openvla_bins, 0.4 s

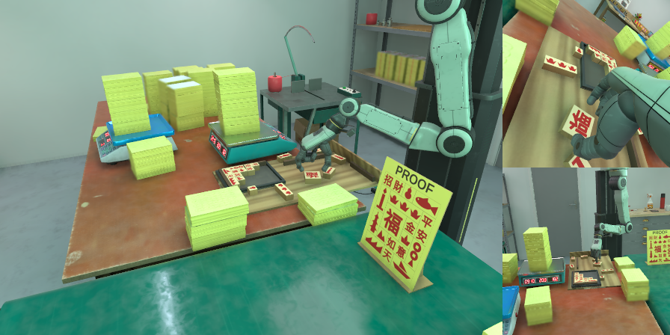R 233 5 1324, 4 90 44, -100 1 7, 42, tips 19 15 143, 19 98 144, 8 52 89, -13 49 79. Base. Camera 1439, -4 -90 -44

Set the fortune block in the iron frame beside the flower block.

128 143 136 127 127 126 93 128 128 128 128 128 128 128 128 128 128 128 128 128 128 128
